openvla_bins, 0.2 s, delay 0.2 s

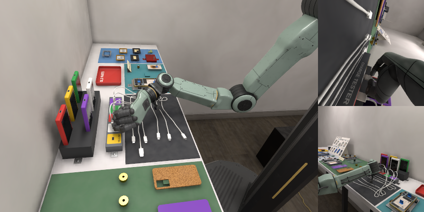R -174 61 678, -95 32 3, 16 53 -83, 3, tips 20 40 129, 24 72 132, 8 54 76, -14 52 68. Base. Camera 532, 9 -79 -61

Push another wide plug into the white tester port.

125 126 125 132 128 129 12 128 128 128 127 128 127 128 127 132 128 127 131 128 128 128
